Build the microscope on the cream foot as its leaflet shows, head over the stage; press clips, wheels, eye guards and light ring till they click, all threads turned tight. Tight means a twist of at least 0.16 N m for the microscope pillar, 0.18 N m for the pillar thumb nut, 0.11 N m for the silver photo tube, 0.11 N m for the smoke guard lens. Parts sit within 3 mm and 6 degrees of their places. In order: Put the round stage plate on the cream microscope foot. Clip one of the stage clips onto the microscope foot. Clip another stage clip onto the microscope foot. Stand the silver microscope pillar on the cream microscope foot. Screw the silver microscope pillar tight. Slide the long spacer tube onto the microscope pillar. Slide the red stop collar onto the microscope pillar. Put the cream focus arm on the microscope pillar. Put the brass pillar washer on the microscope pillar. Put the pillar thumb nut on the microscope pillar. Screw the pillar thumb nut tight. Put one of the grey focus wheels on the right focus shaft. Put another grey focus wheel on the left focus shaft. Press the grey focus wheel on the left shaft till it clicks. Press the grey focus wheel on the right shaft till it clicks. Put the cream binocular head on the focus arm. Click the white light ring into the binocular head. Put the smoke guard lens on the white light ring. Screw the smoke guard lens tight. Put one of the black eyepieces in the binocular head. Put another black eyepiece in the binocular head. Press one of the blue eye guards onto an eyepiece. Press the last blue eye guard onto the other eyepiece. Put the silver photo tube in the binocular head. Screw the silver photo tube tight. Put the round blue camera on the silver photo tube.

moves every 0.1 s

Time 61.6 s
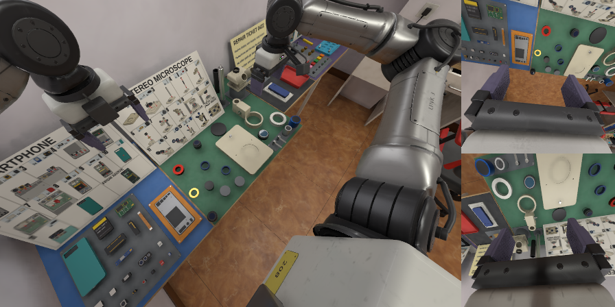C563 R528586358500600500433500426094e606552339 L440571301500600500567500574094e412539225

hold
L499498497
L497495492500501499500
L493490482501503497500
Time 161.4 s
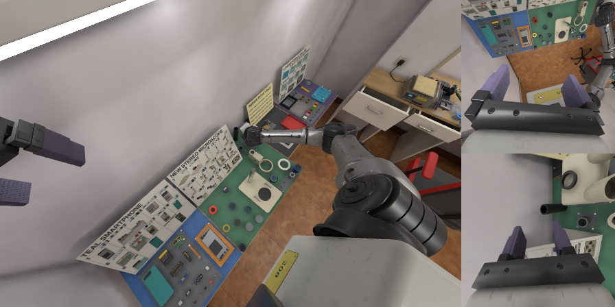C563 R521685387479565573568563463049e600620327 L433558272527596505583474550094e396543197

R490522513513469468500
R490524514513470468500
R490525514512471468500
R490527515511474471500
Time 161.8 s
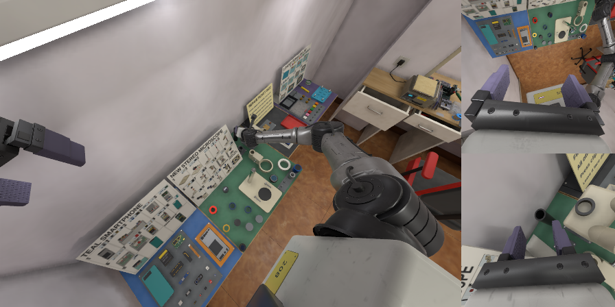C563 R517695392476562574596526509049e591622330 L433558271527596505583474550094e396543197

R490527517509478476500
R493521514506486485500
R495513510503493492500
hold
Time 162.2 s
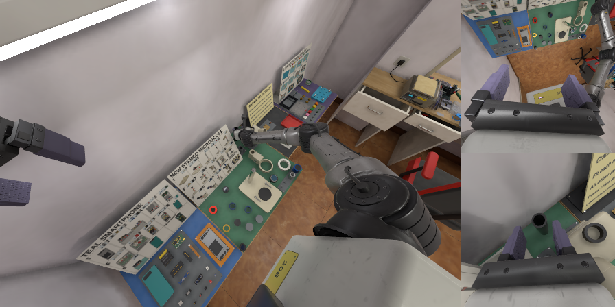C563 R514704398475561575595500532049e581625331 L433558271527596505583474550094e396543197

hold
hold
hold
hold
R500503503
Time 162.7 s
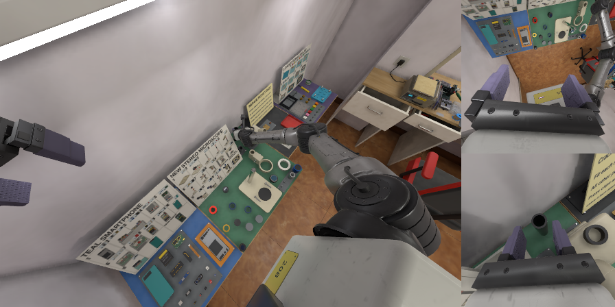C563 R514704398475562575595500532049e580625331 L433558272527596505583474550094e396543197

R499506507
R496510512
R495512516
R495514517
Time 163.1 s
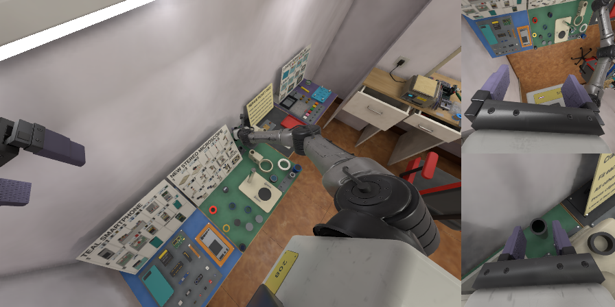C563 R513708403475562575595500532049e574628330 L433558271527596505583474550094e396544197

R495513515
R496509511
R497505507
hold
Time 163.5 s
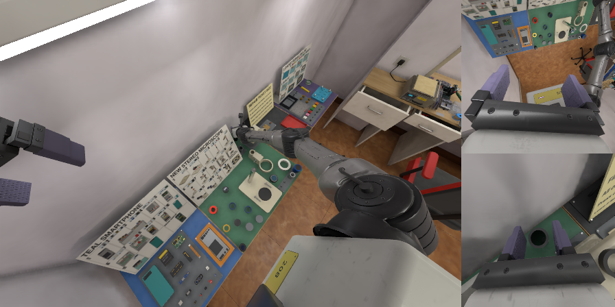C563 R511712408475562575595500532049e566630328 L433558272527596505583474550094e396544197

hold
R500500500
R501500500500500500471
R500500500
hold
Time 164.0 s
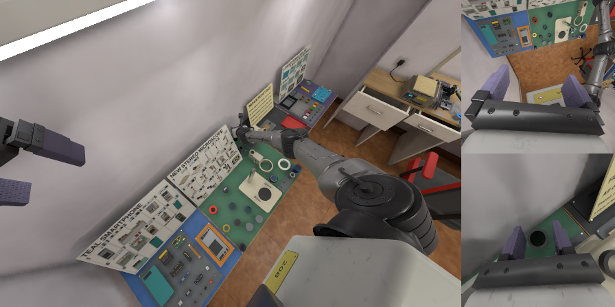C563 R511712408475562575595500532048e565630328 L433558272527596505583474550094e396543197

hold
hold
hold
hold
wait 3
